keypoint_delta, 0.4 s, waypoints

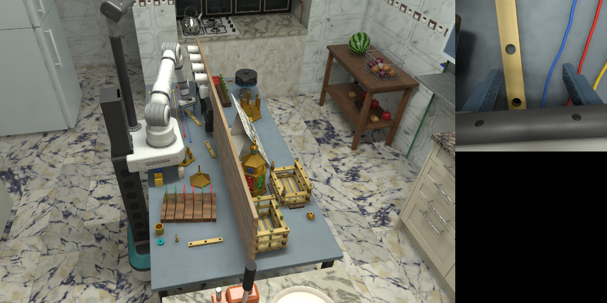R -251 1346 1987, 15 95 -27, -86 -1 -51, 74. Base. Camera 1369, 0 64 77, 100 0 0

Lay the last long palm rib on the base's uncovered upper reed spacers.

R500502500465499480534500520 B500500500
